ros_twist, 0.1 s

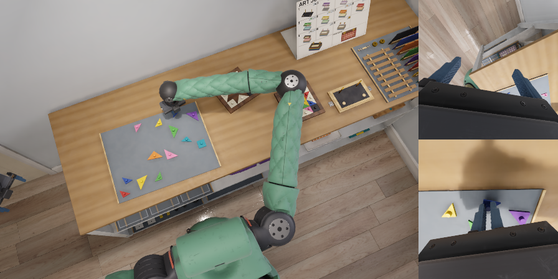R 741 -67 835, 0 0 -100, 17 -99 0, 11. L 559 631 1044, 0 0 -100, 74 -67 0, 110. Camera 102 7 2222, 30 -12 -95, -38 -92 -1

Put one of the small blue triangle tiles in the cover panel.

right_twist: {linear: {x: -0.008, y: -0.075, z: 0.060}, angular: {x: -0.01, y: 0.00, z: -0.63}}
right_gripper: {position: 0.000}
left_twist: {linear: {x: 0.000, y: 0.000, z: 0.000}, angular: {x: 0.00, y: 0.00, z: 0.00}}
left_gripper: {position: 0.110}
